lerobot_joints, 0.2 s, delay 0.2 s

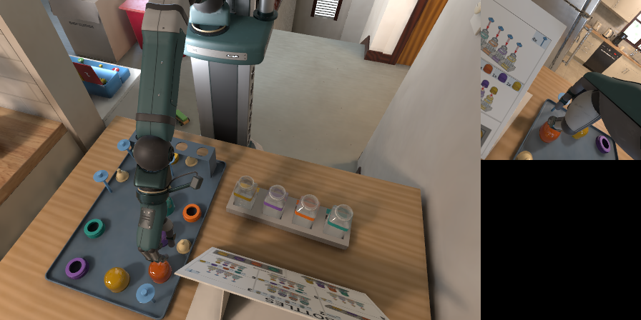R joints -7 58 70 12 17, 791 108 153, 5 18 -98, 99 -12 3, 9, tips 15 28 123, 16 59 124, 6 44 73. Torso joints 708. Base. Camera 983 313 812, -59 -12 -80, -23 97 2
{"j1.pos": -6.5, "j2.pos": 58.0, "j3.pos": 69.8, "j4.pos": 12.4, "j5.pos": 16.7, "grip.pos": 9, "thumb_x.pos": 15.3, "thumb_y.pos": 28.0, "thumb_z.pos": 123.5, "index_x.pos": 16.1, "index_y.pos": 59.1, "index_z.pos": 124.1, "middle_x.pos": 6.2, "middle_y.pos": 43.9, "middle_z.pos": 73.4, "t1.pos": 708.4, "forward.pos": 0.0, "left.pos": 0.0, "turn_left.pos": 0.0}

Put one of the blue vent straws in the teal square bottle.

{"j1.pos": -3.9, "j2.pos": 73.3, "j3.pos": 40.4, "j4.pos": 24.9, "j5.pos": 22.2, "grip.pos": 0, "thumb_x.pos": 15.9, "thumb_y.pos": 36.8, "thumb_z.pos": 121.7, "index_x.pos": 16.8, "index_y.pos": 55.6, "index_z.pos": 122.4, "middle_x.pos": 6.2, "middle_y.pos": 43.4, "middle_z.pos": 73.2, "t1.pos": 708.4, "forward.pos": 0.2, "left.pos": 0.0, "turn_left.pos": 0.0}
